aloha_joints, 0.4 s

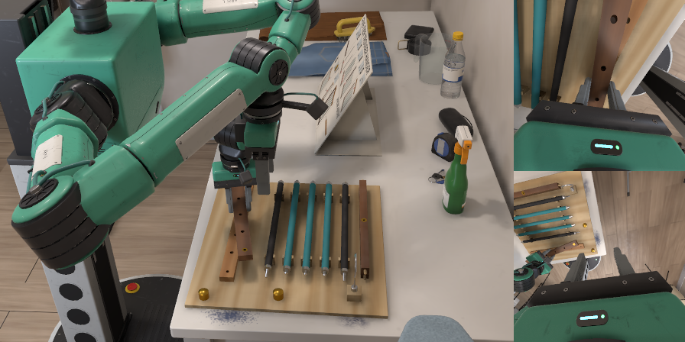R joints 119 68 -94 118 -70 105 -129, 456 -350 1136, 0 0 -100, 1 -100 0, 55. L joints 98 5 -119 121 81 -61 39, 344 -35 823, 0 -1 -100, -98 -21 0, 32. Torso joints 605. Base. Camera 580 -1228 1757, -13 81 -57, 99 12 -5
[1.709, 0.088, -2.082, 2.118, 1.416, -1.067, 0.680, 0.29, 2.074, 1.195, -1.643, 2.053, -1.218, 1.828, -2.253, 0.50, 0.605, 0.000, 0.000, 0.000]

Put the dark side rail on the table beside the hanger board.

[1.710, 0.218, -2.081, 2.019, 1.475, -1.071, 0.975, 0.01, 2.092, 1.197, -1.667, 2.055, -1.216, 1.819, -2.257, 0.50, 0.607, 0.000, 0.000, 0.000]
